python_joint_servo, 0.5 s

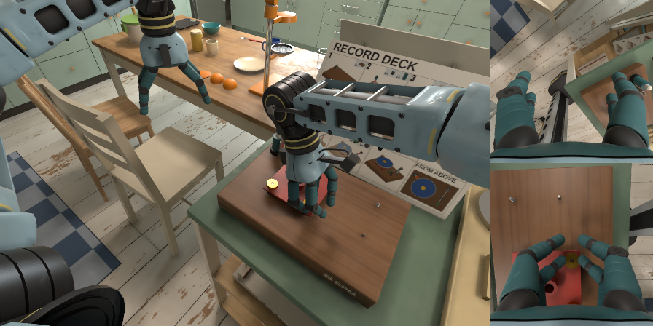R joints 113 -16 -119 62 -57 97 79, 436 34 91, -9 -41 -91, -98 22 0, 17, tips 19 -17 131, 19 17 131, -19 18 131, -19 -16 131. L joints 126 65 -108 90 -75 105 -20, 468 380 214, 0 1 -100, 71 -70 -1, 112, tips 19 66 131, 19 -66 131, -19 -66 131, -19 66 131. Torso joints 649. Base. Camera 126 39 491, 62 31 -72, 45 -89 0
right.servo_j([1.974, -0.278, -2.078, 1.078, -0.997, 1.694, 1.379])
right.gripper.move(0.017)
right.move_thumb(0.019, -0.017, 0.131)
right.move_index(0.019, 0.017, 0.131)
right.move_middle(-0.019, 0.018, 0.131)
right.move_ring(-0.019, -0.016, 0.131)
left.servo_j([2.198, 1.134, -1.887, 1.572, -1.317, 1.832, -0.352])
left.gripper.move(0.112)
left.move_thumb(0.019, 0.066, 0.131)
left.move_index(0.019, -0.066, 0.131)
left.move_middle(-0.019, -0.066, 0.131)
left.move_ring(-0.019, 0.066, 0.131)
torso.move(0.649)
base.move(0.000, 0.000, 0.000)

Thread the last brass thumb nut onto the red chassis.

right.servo_j([1.911, -0.144, -2.093, 1.003, -0.660, 1.626, 2.328])
right.move_middle(-0.019, -0.003, 0.123)
right.move_ring(-0.019, 0.001, 0.123)
left.servo_j([2.197, 1.134, -1.887, 1.571, -1.317, 1.832, -0.353])
